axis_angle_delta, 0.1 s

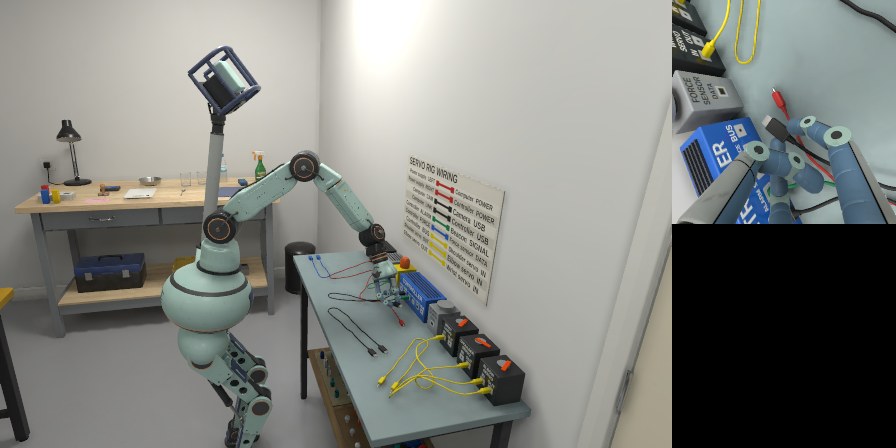R 546 -287 61, 21 -49 -84, -33 78 -54, 21, tips 0 28 100, 15 4 146, -12 -1 142. Base. Camera -18 -1521 795, 25 91 -32, 97 -26 3

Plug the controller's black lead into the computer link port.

position: -1.5 1.9 4.5; rotation: 0.01 -0.33 0.94 2.1; gripper: 0.7; thumb: 0.0 0.0 0.0; index: -1.8 -0.6 -0.9; middle: 1.6 0.2 -0.7
